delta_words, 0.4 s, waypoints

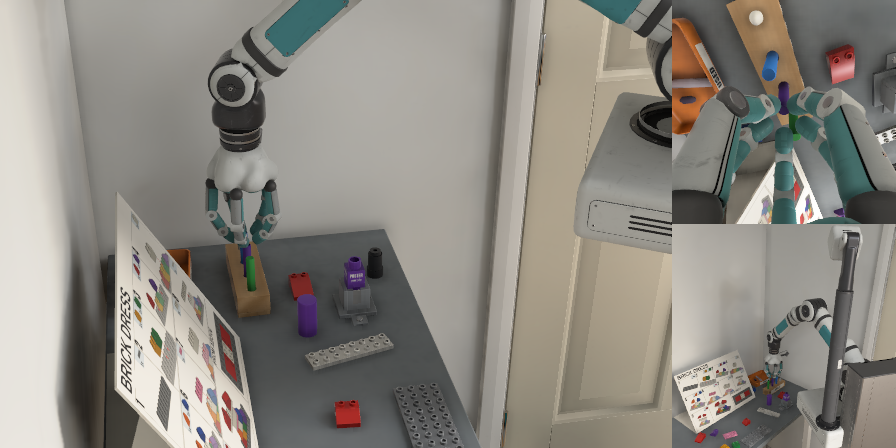R -141 795 1368, 0 100 0, 48 0 -88, 22, tips 0 -19 147, 18 -6 147, 11 16 146, -11 15 147, -18 -6 147. Base. Camera 1669, 0 50 87, 100 0 0

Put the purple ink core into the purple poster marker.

R down 26 near 1 tipaway 0 close 12t500507500i494503500m497496500r504494500l506502500 B500500500
